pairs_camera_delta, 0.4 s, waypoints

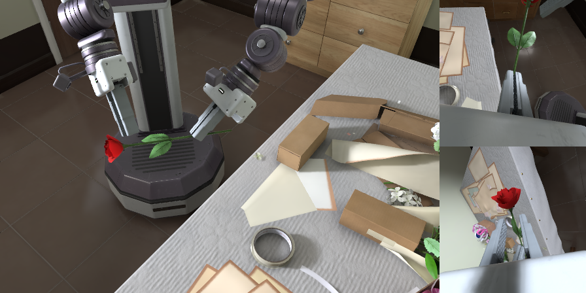R -165 -21 694, 31 94 16, -48 1 88, 26. L -54 -15 759, -64 74 19, -46 -57 68, 2. Camera 704, -1 -70 -71

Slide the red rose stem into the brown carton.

R: position x=+10 y=+36 z=+7 rotation rx=-0.5 ry=+0.0 rz=+0.0 | L: position x=+0 y=+0 z=+0 grip=-2
